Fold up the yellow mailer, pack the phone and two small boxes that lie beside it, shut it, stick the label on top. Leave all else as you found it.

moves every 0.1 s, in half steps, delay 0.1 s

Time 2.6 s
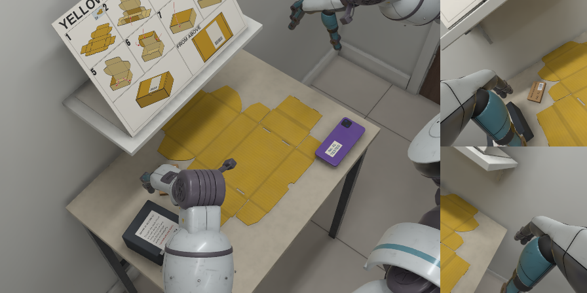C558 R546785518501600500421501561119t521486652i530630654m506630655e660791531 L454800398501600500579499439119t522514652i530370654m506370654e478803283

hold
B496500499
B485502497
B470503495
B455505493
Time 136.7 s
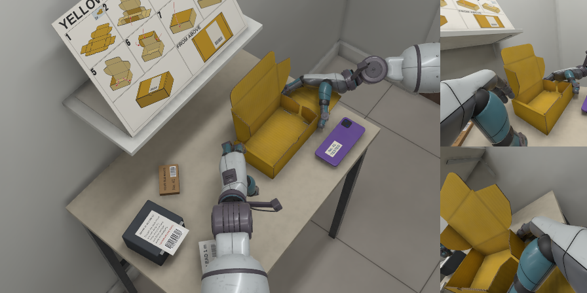C558 R534830484443532424422507562119t523475645i530633651m512634652e699802494 L497809422524586545533537413083t522492653i529389654m506390654e501786262

R528474527512502498500t496489492i500515490m495515488 L503496497497524530500t500499500m500501500
R530472526513500496500t500490491i500514489m497513489 L503496495497524530500t500494500i500503500m500503500
R528464529516500492500t501492493i500510492m498509493 L504496494497522530500t500499500i500502500e496488508
R528456533518500490500t503496496i500506495m499505496 L503498497497522528500t500496500i500502500
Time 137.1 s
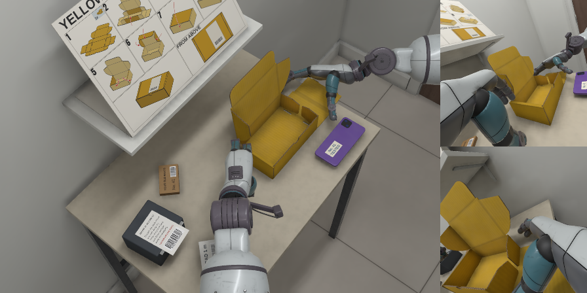C558 R540826489443540428422504563119t520461636i530651638m507652638e703796495 L498808421512591541510540409075t521488653i529394655m506393654e501785264

R528446535524500484500t501500499e519422513 L505498503494524527500t500502500
R526444535525500481500 L503498509490526527500
R516460524518500486500 L502498512487526525500
R507486508 L500500513487526523500
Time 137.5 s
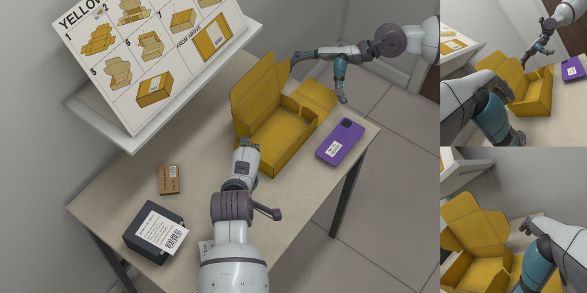C558 R546815496448556435423502564119t521460633i530655635m506656636e707783497 L498808421501594535486535407075t521489653i529394655m506394654e499784267

L501500515487528523500
L501500515487528523500
L502500514489526523500
L502498514489526523500
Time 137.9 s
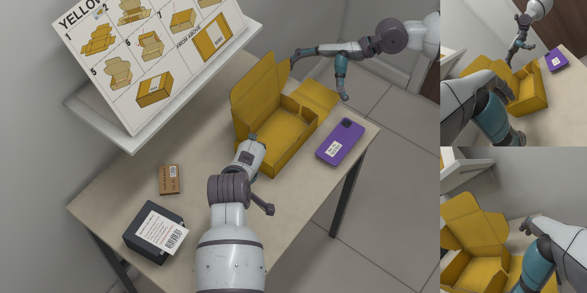C558 R546815497449558436423502564119t521460633i530655635m506656636e708780497 L498808424491596528464523410075t521489653i529394655m506394654e497782275

L502500514487526525500e490482541
L504500513487526525500e491478543
L502500514487526525500
L504502513488524521500
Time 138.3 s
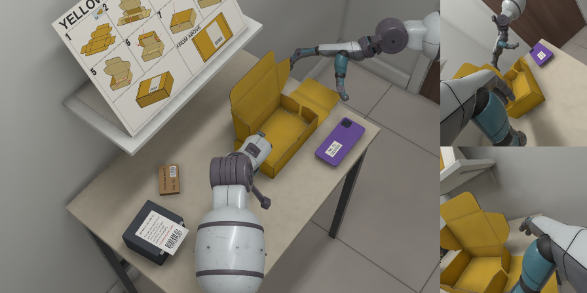C558 R546815497449558436423502564119t521460633i530655635m506656636e707780497 L498808426480595524445509417075t521489653i529394655m506394654e495779284

L506512513492516513500
L508520512496506506500
L507516508
hold
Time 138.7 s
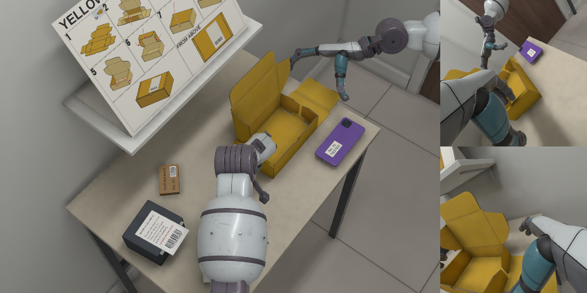C558 R546815497449558436423502564119t521460633i530655635m506656636e707780497 L499811429474594521437500423075t521489653i529394655m506394654e494779290

hold
hold
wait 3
R502498499
R503496497
